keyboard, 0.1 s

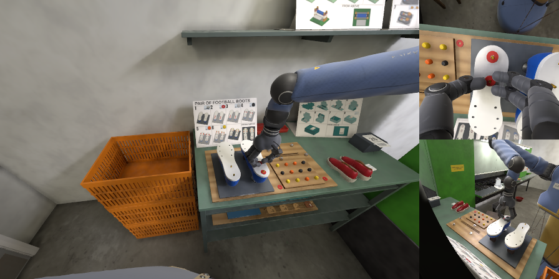R 235 505 438, 0 100 -1, -99 0 -17, 9, tips 0 -17 158, 15 15 160, -15 15 160. Base. Camera 639, 0 64 77, 100 0 0

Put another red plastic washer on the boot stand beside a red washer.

> f3 x9
